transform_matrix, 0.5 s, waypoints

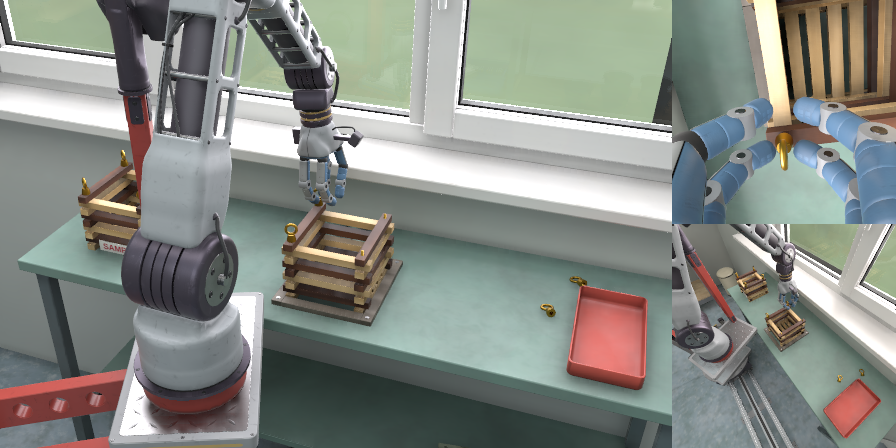R 536 391 876, 11 -6 -99, -50 -87 0, 14, tips 18 -15 146, 18 15 146, -18 15 146, -18 -15 146. Base. Camera 484 -894 1584, 5 86 -52, 100 -5 0
matrix: 0.859 -0.499 0.113 0.536 -0.495 -0.867 -0.060 0.391 0.128 -0.004 -0.992 0.876; gripper: 0.014; thumb: 0.018 -0.015 0.146; index: 0.018 0.015 0.146; middle: -0.018 0.015 0.146; ring: -0.018 -0.015 0.146
base: 0.000 0.000 0.000

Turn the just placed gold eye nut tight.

matrix: 0.858 -0.501 0.113 0.536 -0.497 -0.866 -0.060 0.391 0.127 -0.005 -0.992 0.876; gripper: 0.023; thumb: 0.018 -0.019 0.147; index: 0.018 0.020 0.147; middle: -0.018 -0.003 0.141; ring: -0.018 0.005 0.140
